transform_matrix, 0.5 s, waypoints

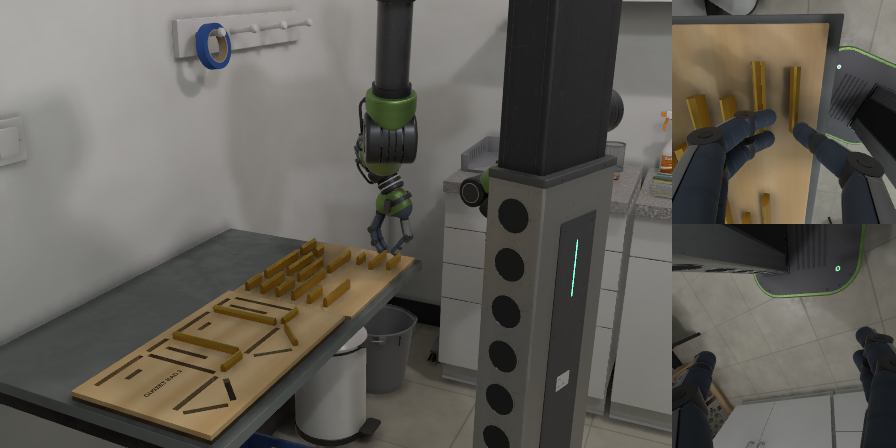R 71 -222 804, -28 0 -96, 96 0 -28, 126, tips 0 -75 146, 12 74 147, -12 74 147. L 332 -44 862, 10 4 -99, -96 -27 -11, 15, tips 0 17 145, 12 -16 146, -12 -16 146. Base. Camera -803 1182 1484, 69 -64 -32, -68 -73 -1
right matrix: 0.000 0.960 -0.279 0.071 1.000 -0.001 -0.002 -0.222 -0.002 -0.279 -0.960 0.804; gripper: 0.126; thumb: 0.000 -0.075 0.146; index: 0.012 0.074 0.147; middle: -0.012 0.074 0.147
left matrix: 0.276 -0.956 0.104 0.332 -0.961 -0.273 0.041 -0.044 -0.011 -0.112 -0.994 0.862; gripper: 0.015; thumb: 0.000 0.017 0.145; index: 0.012 -0.016 0.146; middle: -0.012 -0.016 0.146
base: 0.000 0.000 0.000

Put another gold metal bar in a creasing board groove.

right matrix: 0.001 0.960 -0.279 0.071 1.000 -0.001 -0.002 -0.221 -0.002 -0.279 -0.960 0.804
left matrix: 0.347 -0.932 0.099 0.333 -0.938 -0.345 0.039 -0.065 -0.002 -0.106 -0.994 0.860; thumb: 0.000 0.016 0.145; index: 0.012 -0.015 0.146
